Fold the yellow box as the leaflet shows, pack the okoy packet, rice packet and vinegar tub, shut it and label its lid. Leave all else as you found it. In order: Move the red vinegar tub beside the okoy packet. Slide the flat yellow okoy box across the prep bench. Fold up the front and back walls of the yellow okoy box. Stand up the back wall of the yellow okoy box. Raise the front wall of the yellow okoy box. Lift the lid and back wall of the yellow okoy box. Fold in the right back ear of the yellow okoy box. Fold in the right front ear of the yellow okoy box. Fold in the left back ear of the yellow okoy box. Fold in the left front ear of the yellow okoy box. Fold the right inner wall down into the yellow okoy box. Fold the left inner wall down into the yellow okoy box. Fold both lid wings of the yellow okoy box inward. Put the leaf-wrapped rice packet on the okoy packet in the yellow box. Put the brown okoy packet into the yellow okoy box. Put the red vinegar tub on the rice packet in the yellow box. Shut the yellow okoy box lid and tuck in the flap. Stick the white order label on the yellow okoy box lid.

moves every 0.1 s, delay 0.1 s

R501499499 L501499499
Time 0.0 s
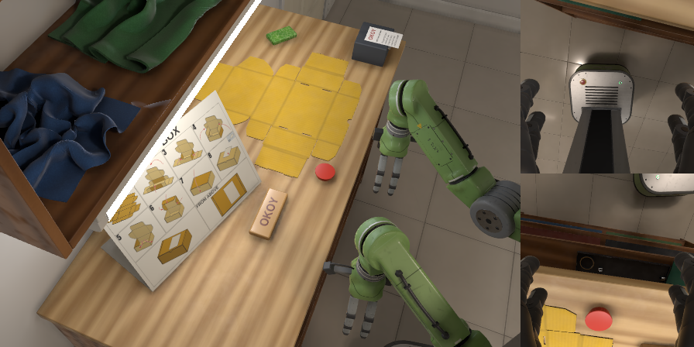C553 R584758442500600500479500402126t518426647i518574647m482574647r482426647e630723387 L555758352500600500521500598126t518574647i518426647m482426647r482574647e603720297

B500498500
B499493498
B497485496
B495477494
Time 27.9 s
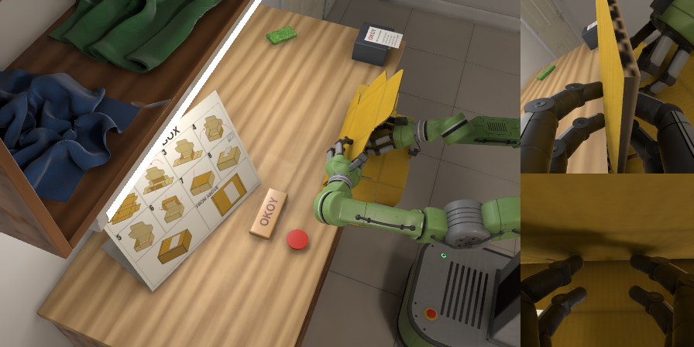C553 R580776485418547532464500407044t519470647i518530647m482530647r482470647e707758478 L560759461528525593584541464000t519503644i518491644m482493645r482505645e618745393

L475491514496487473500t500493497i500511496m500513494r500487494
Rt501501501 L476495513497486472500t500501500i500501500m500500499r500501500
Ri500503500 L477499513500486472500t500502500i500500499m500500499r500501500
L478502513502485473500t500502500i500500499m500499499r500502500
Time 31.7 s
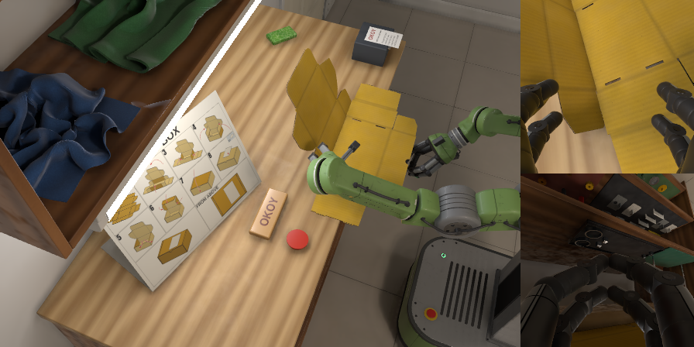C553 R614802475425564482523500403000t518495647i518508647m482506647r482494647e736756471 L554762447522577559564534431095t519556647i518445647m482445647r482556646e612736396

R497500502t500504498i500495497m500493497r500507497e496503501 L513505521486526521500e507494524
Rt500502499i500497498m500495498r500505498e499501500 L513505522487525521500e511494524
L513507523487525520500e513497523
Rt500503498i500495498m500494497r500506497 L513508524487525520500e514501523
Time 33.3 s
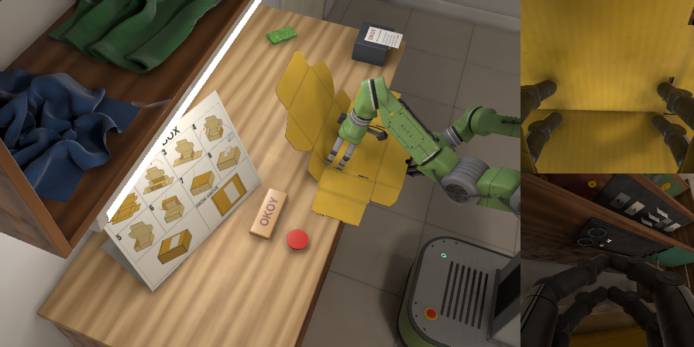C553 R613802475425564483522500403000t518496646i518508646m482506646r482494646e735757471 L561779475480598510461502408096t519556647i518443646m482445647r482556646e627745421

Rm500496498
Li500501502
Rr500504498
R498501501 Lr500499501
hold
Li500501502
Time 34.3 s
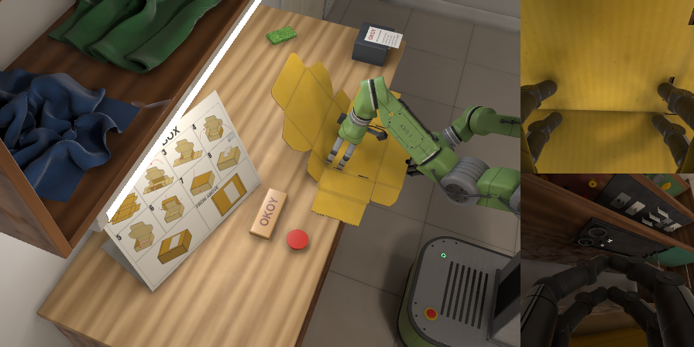C553 R613802476425564483522500403000t518495646i518508646m482506646r482494646e734757471 L561779475481598510461502408096t518556646i518444646m482445647r482556647e627745421

R502472502
R502465502500499500500m500496498 Lr500499500
R500464502
R496463503500499500500 Lt501500501
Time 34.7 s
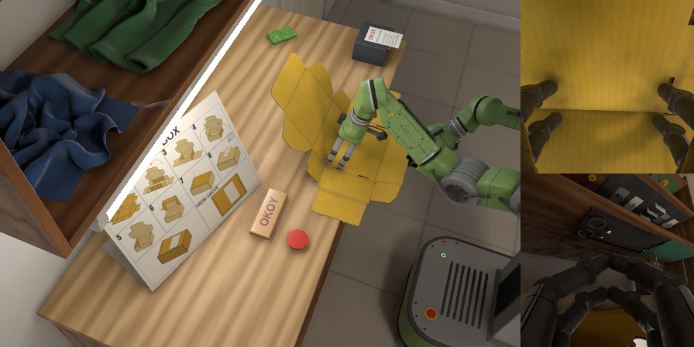C553 R614790476425564482524500403000t518495646i518508646m482506646r482494646e735755470 L561779475481598511461503408096t518556646i518444647m482445647r482556647e627745421

R492463503
R485466506
R478470508501499498500
R472477510503499489500m500496498r500503498
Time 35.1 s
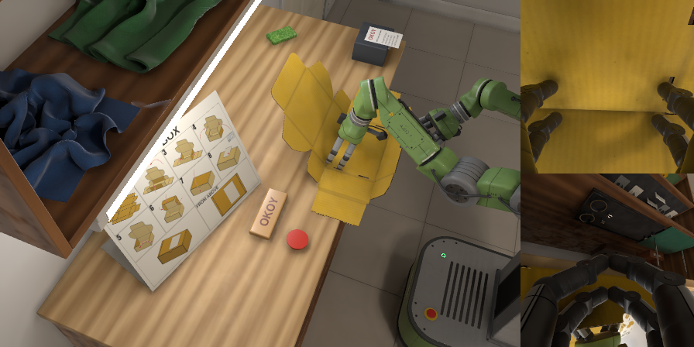C553 R609776478426565481524500403000t518495646i518508646m482507646r482494646e727755471 L561779475481598511461503408096t519556647i518444647m482445647r482556647e627745421

R467481512505500480500 Lt500500499i500501501
R464487514506500475500m500496498 Li500500501
R465495514507500474500
R471501511506500478500r500502499 Lt500499500i500500501
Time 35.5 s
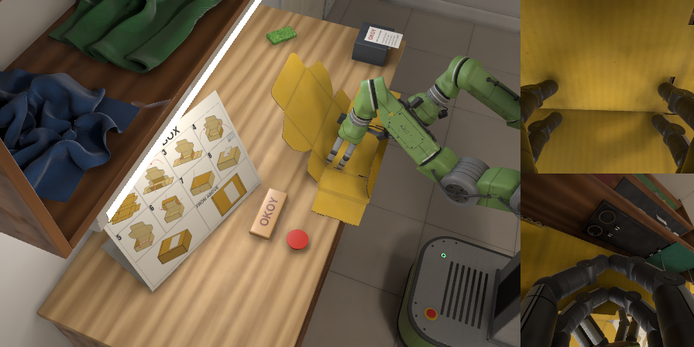C553 R597772484450585487525499403000t518495646i518508646m482508646r482495645e696752479 L561779475481598511461503408096t518556646i518444647m482445647r482555647e627745421

R478505508505500483500m500496498 Lr500501500
R488505505503500490500
hold
Ri500497498r500498501
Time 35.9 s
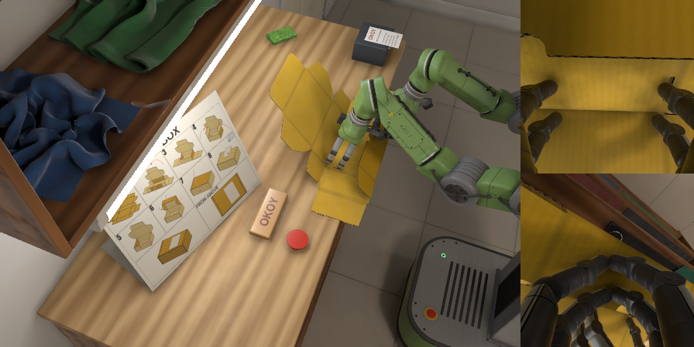C553 R592773486464593491525500403000t518495646i518508646m482510647r482498643e684747481 L561779475481598511461503408096t518556646i518444647m482445647r482556647e627745421

hold
Rm500495498 Lt500499501
R499501500499500502500
R509498496497500510500
R521494491495500518500i500496499
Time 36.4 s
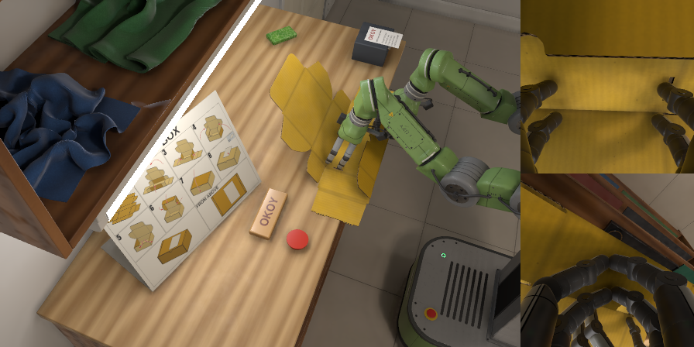C553 R593772485458590489525500403000t518495646i518509646m482509646r482496644e688749480 L561779475481598511461503408096t518556647i518444646m482445647r482556647e627745421

R527492490495499520500 Li500501501
R526489493495496518500
R517481503497491507500
R510475514499490496500
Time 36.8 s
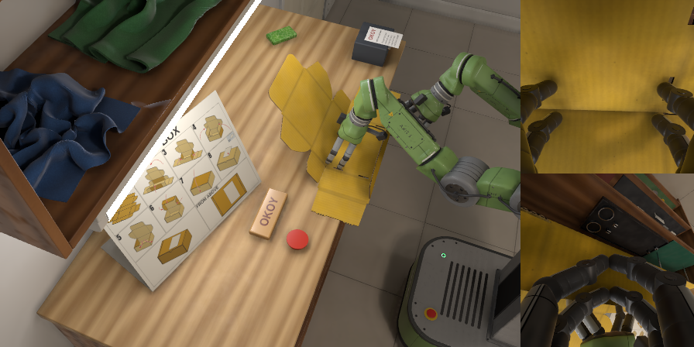C553 R603767482441578481530500405000t518495646i518508646m482508646r482495645e706753477 L561779475481598510461502408096t518556647i518444646m482445647r482556647e627745421

R505476520493500490500
R504483521485514486500
R504488522481522484500
R505492524481524484500
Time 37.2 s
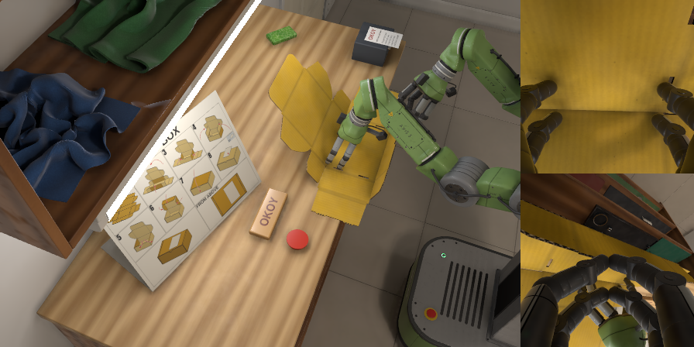C553 R606759491452584474516479403000t518495646i518508646m482508646r482494645e697744480 L561779475481598510461502408096t518556647i518444646m482445647r482556647e627745421

R504495527481524485500m500496499
R504497530481523486500 Li500501502
R503500533480520488500e486487517
R501504536479517491500e485493521 Lt501500500
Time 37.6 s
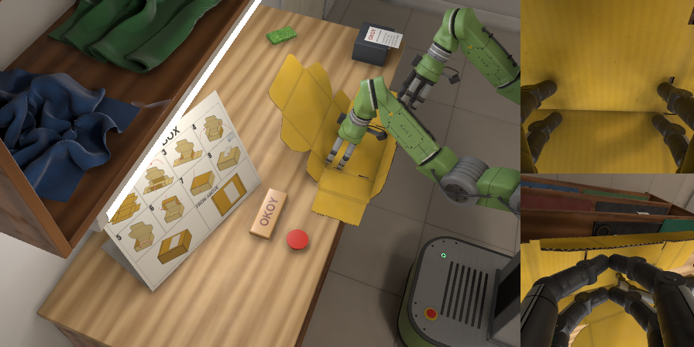C553 R608757502459584464479453414000t518495646i518508646m482507646r482494645e692737486 L561779475481598510461502408096t518556647i518444646m482445647r482556647e627745421

R494515545477510499500r500502499e483498529 Li500502502
R487524551476504507500
R478530547478503511500
R470530538483505511500 Lt500500499
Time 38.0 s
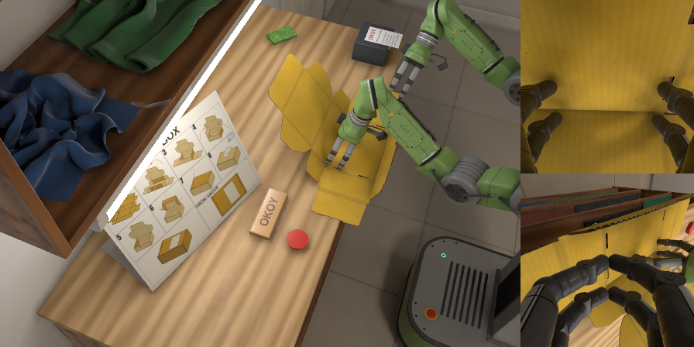C553 R603765521451565442475426438000t518495646i518508646m482507646r482494645e684737500 L561779475481598511461502408096t519556647i518444646m482445647r482556647e627744421

R462531530488506511500
R460530524492507510500m500496498r500503499 Lr500499500
R473520514496506506500 Li500501502
R489508504 Lt499499501
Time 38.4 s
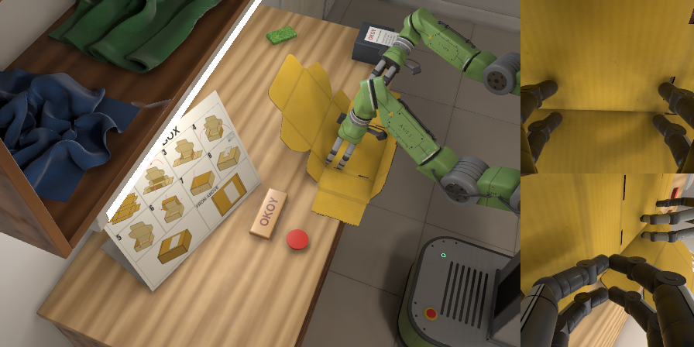C553 R589776531440550437480415452000t518495646i518508646m482507646r482494645e676740511 L561779475481598511460503408096t519556646i518444646m482445647r482557647e627744420

Lr500498500
hold
Lr500499500
hold
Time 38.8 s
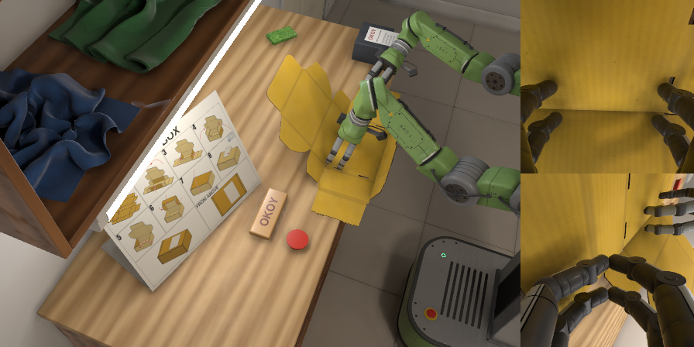C553 R589776531439550439480415451000t518495646i518508646m482507646r482494645e676740511 L561779475481598511461503408096t518556646i518444646m482445647r482555647e627744421

hold
R499501499
Lt500499501r500501500
hold
Rt500502499
Lt501499500
R495498501494504494500t500500499i500498499m500499499r500501500 L505509495t500494500i500506501m500504500r500494500
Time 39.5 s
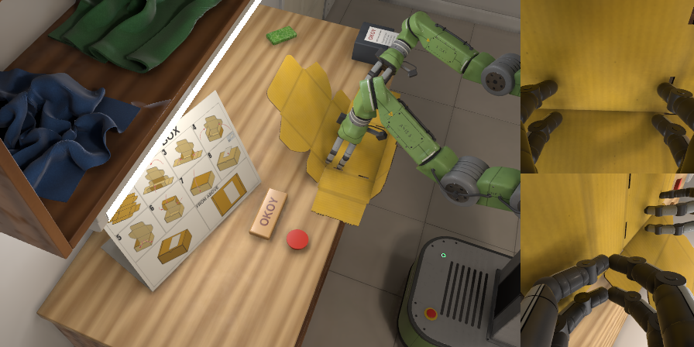C553 R589776531439550439480415451000t518495646i518508646m482507646r482494645e676741510 L561779475481598511461502408096t518556647i518444646m482445647r482556647e627744421

R488495504482511482500t500491500i500506500m500508500r500492501 L510500491497498501500t500489500i500511500m500510500r500489500
R483492506473517472500t500483501i500514501m500517501r500482502 L510493483497497501500t500489500m500511500r500488500
R484491505470519469500t500482501i500516501m500518501r500481501 L502489473t500503500i500512500m500511500r500488500
R484490504470519469500t500489500r500488500 L492489460i500512500m500511500r500488500
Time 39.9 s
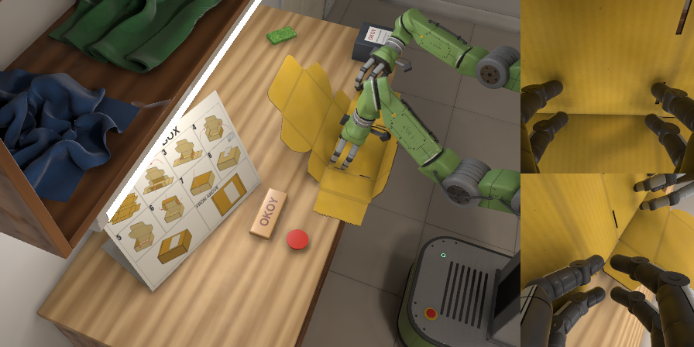C553 R583774533442549435450416481018t518483647i518517647m482517646r482483646e669733517 L564778471481598508463500407077t518546647i518453646m482454647r482545647e630746417

R484490503471519469500i500505500m500505500r500494500e477478520 L485493448i500512500m500511500r500488500
R483491504471519469500i500501500m500501500r500498500e478486518 L479497443502500499500i500512500m500512500r500488500e497501487
R483492505470519468500t500501500m500499500r500500501 L475500445506500497500i500510500m500505500r500495500
R482492505470519468500r500501500 L474502449509500496500i500505500m500506500r500495500
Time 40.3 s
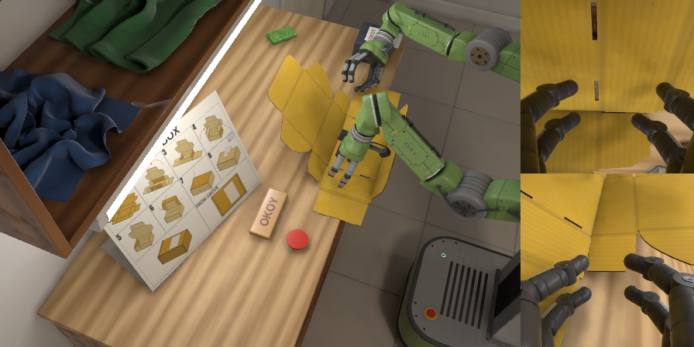C553 R576771535445545429419449530033t518476646i518524647m482525647r482475646e660724525 L557775451481598510463502407073t518555647i518467647m482467647r482531647e628747407

R483491505471519469500 L475503454510500495500t500494500i500501500m500503500r500498500
R484491505471519469500i500499500m500499500 L480506462508499496500t500478499i500519495m500522494r500479494
R484491505471519469500r500501500 L487511473505499499500t500494500i500502500m500502500r500499500
R485492504474517472500m500499500r500501500 L494514484t500496500
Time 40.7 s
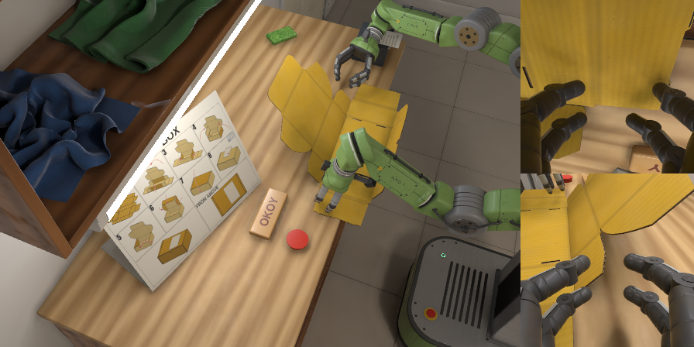C553 R568767537445538426422508562031t518477646i518524647m482524647r482476646e652713533 L547777434487597523464517408047t518541647i518479645m482480645r482520644e623747399

R488494503478515477500m500499500 L499515492500500500500t500499500m500491502
R489496503482512480500r500501500 L501517497t500497501
R489497500484510483500 L502518499t500497502
R488499490489507489500e508538484 L502518500e502512499
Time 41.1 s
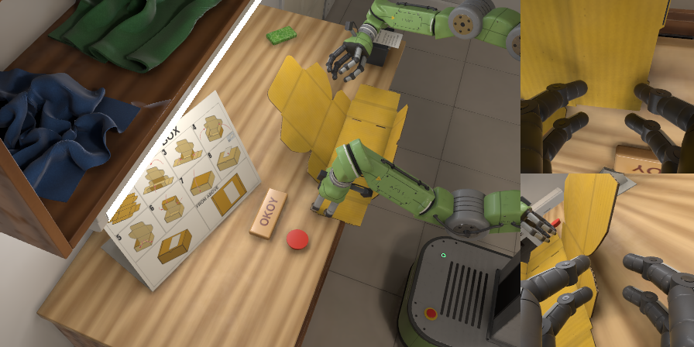C553 R564764539442533426445551566030t518477646i518523647m482523646r482477646e648712535 L545778431485597521464515408042t518531644i518472647m482472647r482527647e623747398

R487502479494505495500 Lt501499502
R488504472497503498500 Lt501496501i500512497m500512497r500488497
R487501472497502500500t500501500i500498500m500499500r500501500 Lt501485497i500528489m500529489r500472489
R487502469497501501500t500504500i500494500m500495500r500504500 Lt500479494i500534484m500535484r500466484
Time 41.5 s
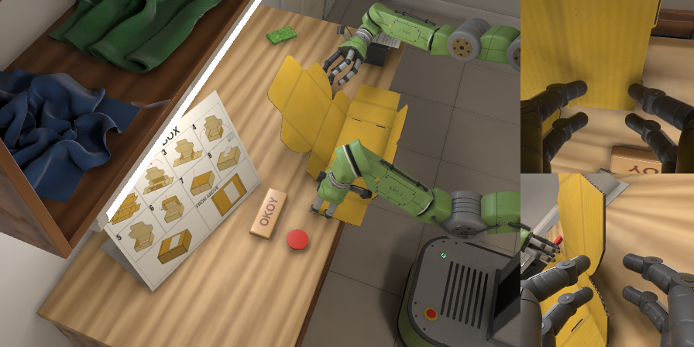C553 R558764531439531427454561564030t518477646i518523647m482523646r482477646e651728525 L545779430485597520464514408031t518526643i518479645m482479645r482521645e622749398

R486501465t500504500r500504500 Lt500506504i500487503m500488503r500513503
R489499464499500502500t500504500i500495499m500495500r500504500 Lt500519509i500475509r500522508
R492497469500499504500t500504500i500495499m500495500r500504500 Lt500525511
R500494479505496509500t500504500i500495500m500495500r500504500 Lt500527510
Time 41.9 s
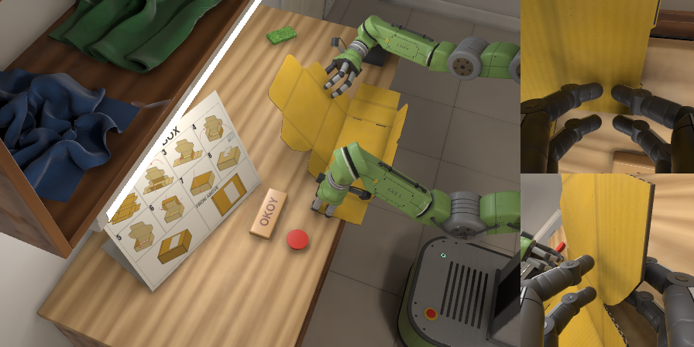C553 R553764517438528427453561563020t518482646i518517646m482518646r482481646e652736516 L545780431486597522463516408019t518513640i518478645m482478645r482523646e622749398

R507490488511492514500t500504500i500496500m500495500r500504500 Lt500529509
R513490492514489518500t500504500i500502500m500495500r500504500 Lt500531508
R515491492514489519500t500504500m500495500r500504500 Lt500533507
R517493491513488519500t500504500m500495500r500504500 Lt500535506
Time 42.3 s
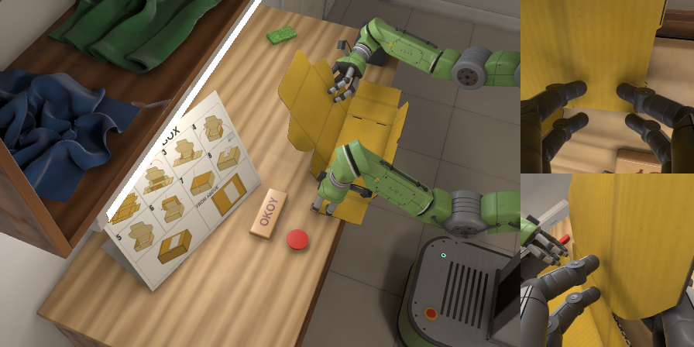C553 R557760513441527424435539565012t518487646i518515646m482512647r482486646e656740514 L546779432486596522464516408028t519516643i518472646m482473646r482527647e622749398

R518493491513488519500t500504500m500495500r500505500 Lt500536506
R519494491513488519500t500504500m500499500r500505500 Lt500537505
R520496490513488519500t500504500r500505500 Lt500538505
R519498489513488520500t500504500r500505500 Lt500539505
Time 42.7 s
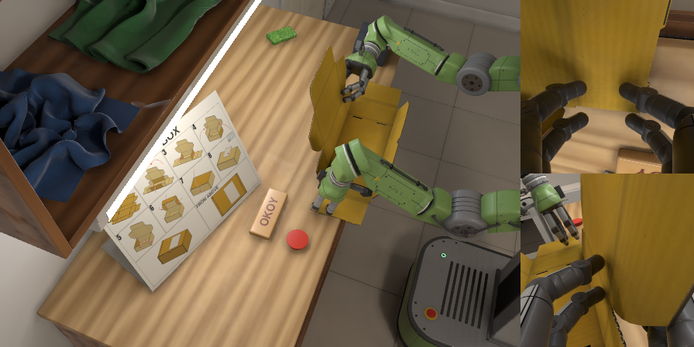C553 R566758509446527420418506557009t518492646i518517646m482510647r482491647e660744511 L546779432486596522464516408032t519520643i518472646m482473646r482527647e622748398

R519501489513489520500t500502499i500496499m500494498r500504498
R519503490512490520500t500510494i500482493m500479490r500517491 Lt500536504
R519505490512490520500t500520487i500466482m500464478r500531479
R518508490512490520500t500527480i500458470m500456463r500543464
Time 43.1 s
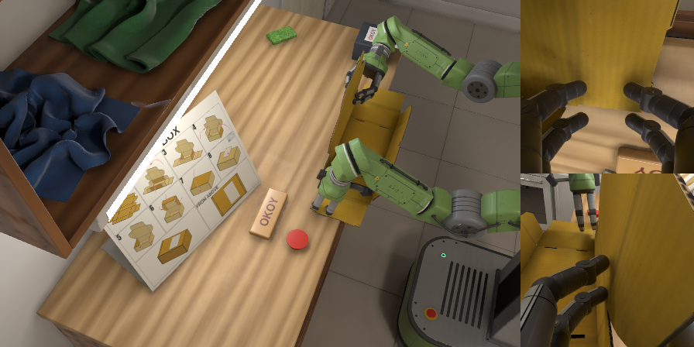C553 R575758505450527418414472543000t518498644i518512645m482507646r482493646e666748508 L546779432486596522464516408034t519523644i518472646m482473646r482527647e622748399

R518511491512490521500i500461471m500457464 Lt499536504
R519515491512490520500t500525482i500462473m500458465
R519519491513490520500
R518523492513489520500m500458466r500542465
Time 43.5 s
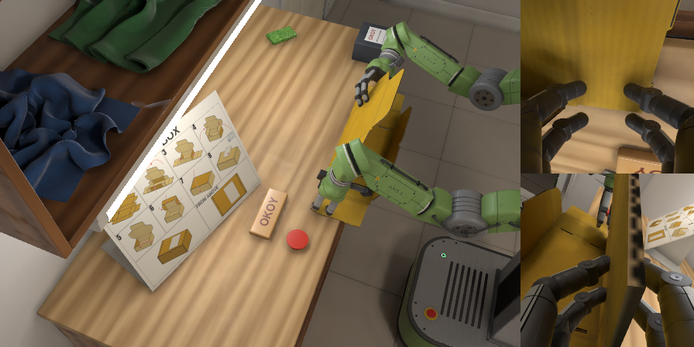C553 R583762502453527416423440523000t519498643i518510644m482506645r482494645e671753505 L546778432486596523464516408035t518523644i518472646m482473646r482527647e622748398

R517525492512490519500
R511519495508493512500
Lt501536503
Rt500526481r500540467
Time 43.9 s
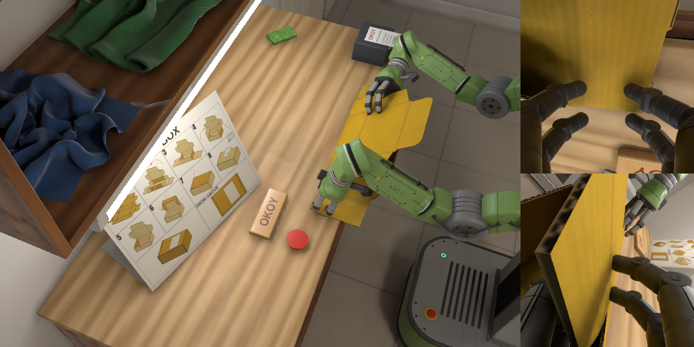C553 R589768499455528415439421506000t519498644i518510644m482507645r482495645e675756502 L546778432486596522464516408035t518523644i518472646m482473646r482527647e622748398

hold
hold
hold
Lt500536504
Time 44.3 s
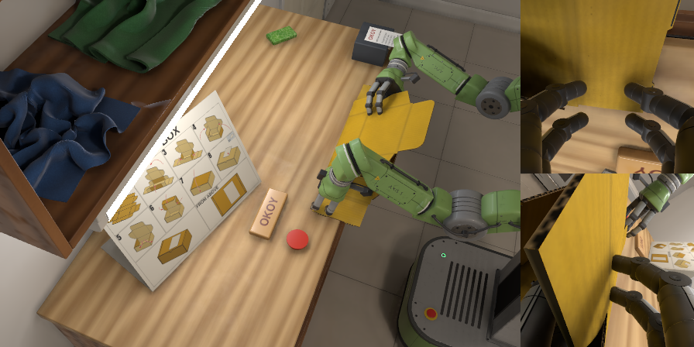C553 R589768499455528415439421505000t519498644i518510644m482507645r482495645e675756502 L546778432486596523464516408035t519523644i518472646m482473646r482527647e622748399

R499506499
R493498502495502490500
R484489505490507481500
R478483508487510476500
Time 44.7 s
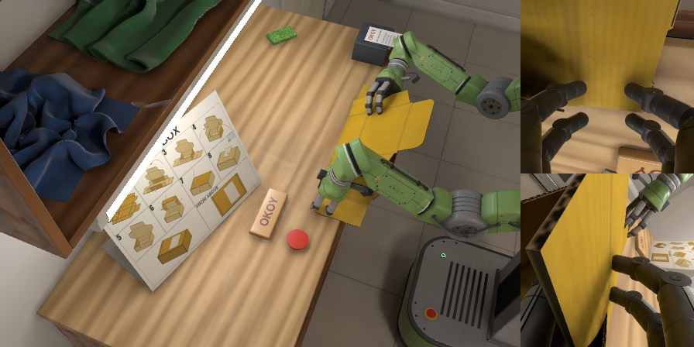C553 R588766500455528415434426510000t519498644i518510644m482507645r482495645e673755503 L546778432486596523464516408035t518524644i518472646m482473646r482527647e622749399

R476482509486511475500
R475485509486511475500
R475487508486511476500t499522484i500467479m500462472r500537472
R476491508486512476500t500510495i500485493m500482491r500517491e487492508 Le506506497
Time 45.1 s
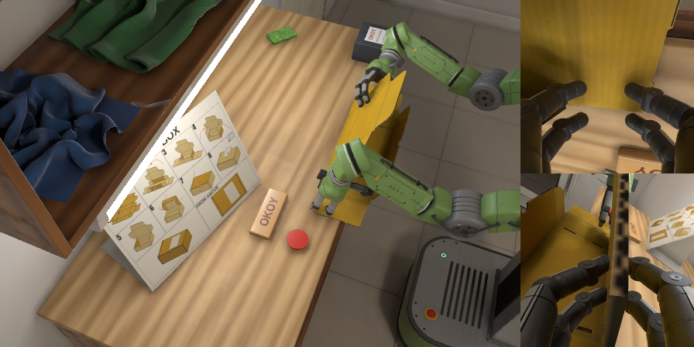C553 R579760503453527416417456533000t519498643i518510644m482507645r482495645e667749508 L546778432486596522464516408035t519524644i518472646m482473646r482527647e622748399

R476494508486513477500t500499500i500499500m500499500r500500501
R476497508486513478500t500499500i500501500m500501500r500499500
R475500508485514478500t500498500r500499500
R474502508485515478500t500498500i500501499m500501499r500498499
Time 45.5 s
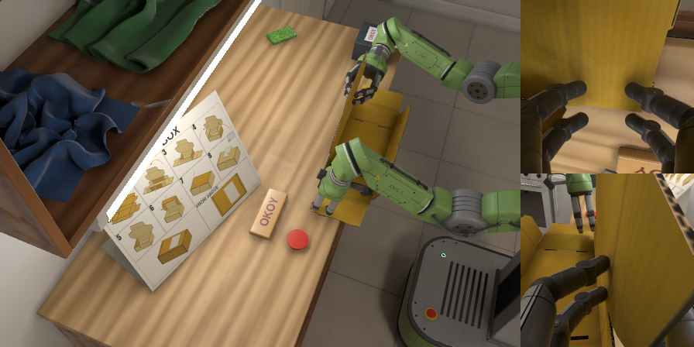C553 R570757507447526419415491552001t519496644i518513645m482509647r482493646e662746510 L546778432486597522464516408036t519524644i518472646m482473646r482527647e622748399

R475503508485514479500t500495500i500503499m500504499r500495499
R482502504490510486500t500487502i500513501m500512500r500486500
R491501501496505493500t500487502i500516502r500485501
Rt500490502i500511502r500491501
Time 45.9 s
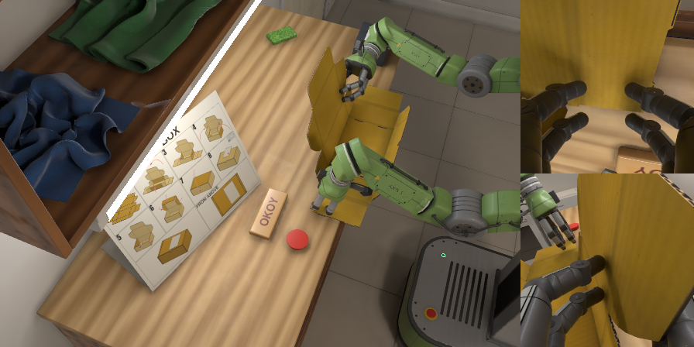C553 R562758511441525423426521564018t519486645i518520645m482516646r482484646e659743512 L546778432486597522464516408036t519524644i518472646m482473646r482527647e622748399

R498500499i500503501m500502501r500498501
R499501507498503498500t500493500i500505500m500506500r500495500
R501502517497506496500t500492500i500505500m500507500r500494500
R505503527497508496500t500494500i500503500
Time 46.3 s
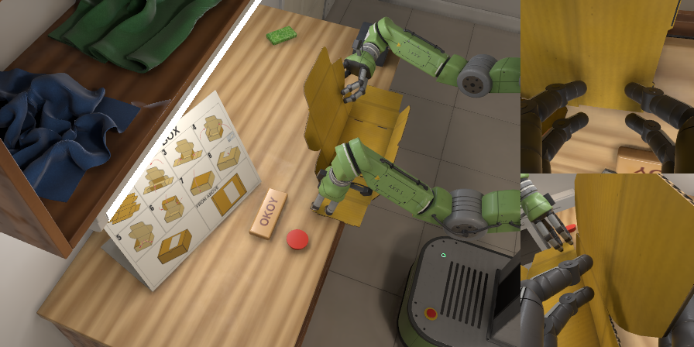C553 R562759513439525425428524566037t519476646i518529646m482523647r482476647e660743513 L546778432486596522464516408035t519524644i518472646m482473646r482527647e622748399

R510502532499508497500i500499500
R515500538502506499500i500497500
R520499543506505501500t500502500i500499500m500498500r500502500
R516502532516498510500t500505500i500495500m500495500r500505500
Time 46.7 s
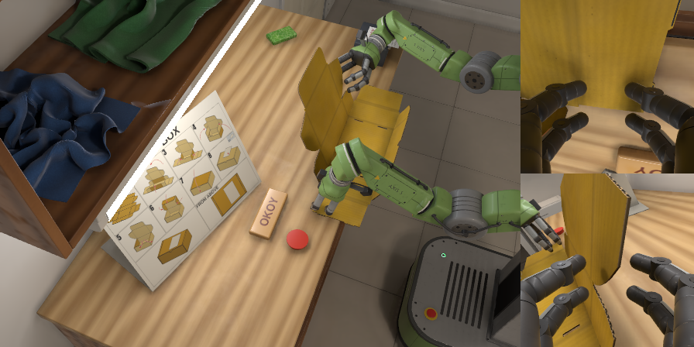C553 R567759529433527431436525572041t519472647i518529646m482528647r482472647e664743518 L546778432486597522464516408036t519524644i518472646m482473646r482527647e622748398

R510507514527488519500t500505500r500505500
R505510502534482525500t500505500i500495500m500495500r500505500
R504511500535481526500t500505500i500495500m500495500r500505500 Lt500535503
R504511500535482526500t500505500i500496500m500495500r500505500
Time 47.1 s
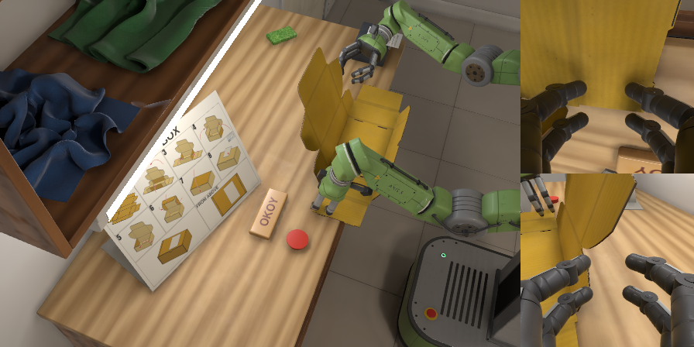C553 R572762535435535432424479561030t519479647i518524646m482522647r482478647e664742521 L546778432486597522464516408036t519524644i518472646m482473646r482527647e622748398

R504510500535482526500t500505500i500496500m500495500r500505500
R505511500535481526500t500505500i500496500m500495500r500505500
R505510500535481526500t500505500i500496500m500495500r500505500
R505510500535482526500t500505500i500496500m500495500r500505500 Lt499534504
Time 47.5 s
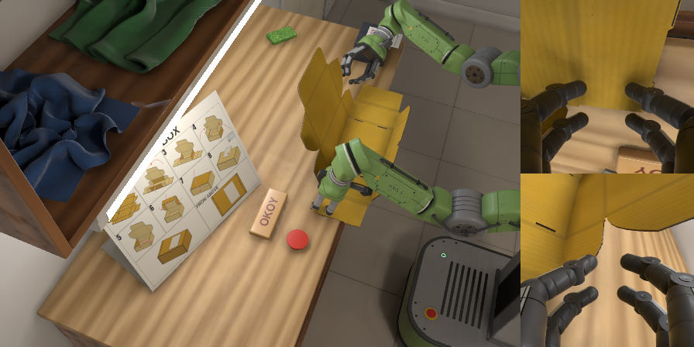C553 R575767536438544435432429517018t519485647i518519646m482516647r482484647e665744519 L546778432486597522464516408036t519524644i518472646m482473646r482527647e622748398

R505511500535482527500t500505500i500496500m500495500r500505500
R505510500535481527500t500505500i500496500m500495500r500505500
R506511500534481525500t500505500i500496500m500495500r500505500
R503507499524487517500t500505500i500496500m500495500r500506500
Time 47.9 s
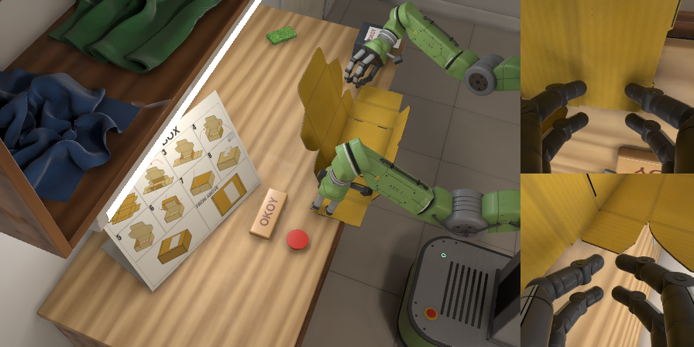C553 R578771537436551443466414462007t519492647i518515646m482510647r482490647e669749516 L546778432486597522464516408036t518524644i518472646m482473646r482527647e622748398

R500504499511495508500i500495500m500495500r500506500
Ri500495500m500496500
Ri500495500 Lt500534504
R498500498i500495500
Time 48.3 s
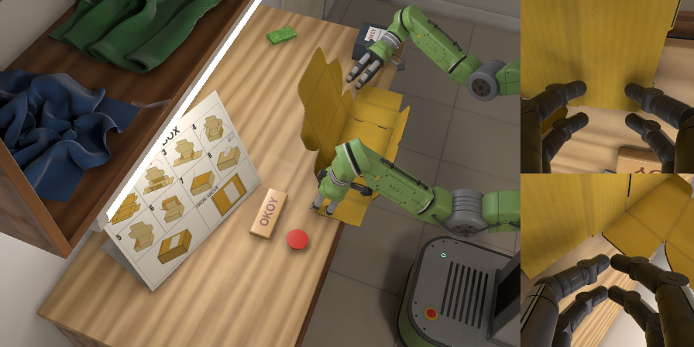C553 R579773538434552446480418446000t519495647i518510647m482507648r482494648e670750515 L546778432486597522464516408036t518524644i518472646m482473646r482527647e622748398

Ri500495500
R498500497t500508496i500490495m500488494r500512494
R498500496t500506498i500494497m500491496r500509496 Lt500534504
Rt500504498i500496497m500493497r500507497
Rt500504498m500493497
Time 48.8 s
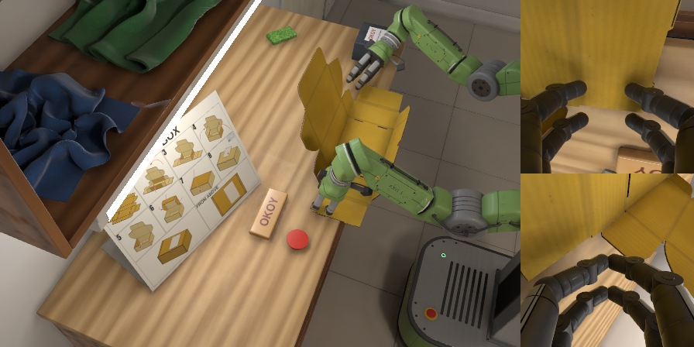C553 R578773537434552446479418447000t519496647i518508647m482506647r482494647e670751514 L546778432486597522464516408036t518524644i518472646m482473646r482527647e622748398

Ri500495498 Lt501534504
Ri500495498
R489503499500502501500t500503499m500494497r500506497
R466510500498506504500i500495498 Lt500534504
R453514495498508505500
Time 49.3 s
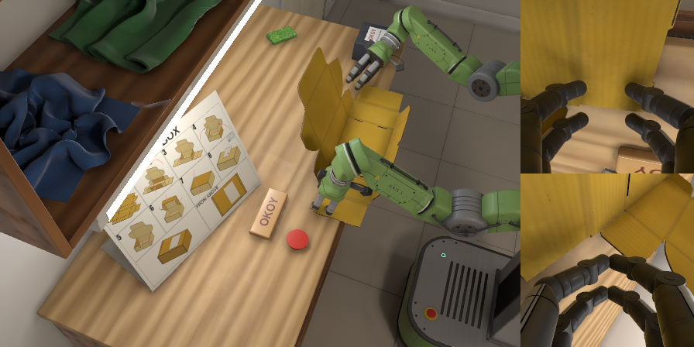C553 R575773538432551447479417447000t519496646i518509647m482506647r482494647e668750515 L546778432486596522464516408036t519524644i518472646m482473646r482527647e622748398

R461511481500507504500
R482507472501503501500
R507504473499497498500t500503498r500505497
R524502480497491495500i500496498m500495497
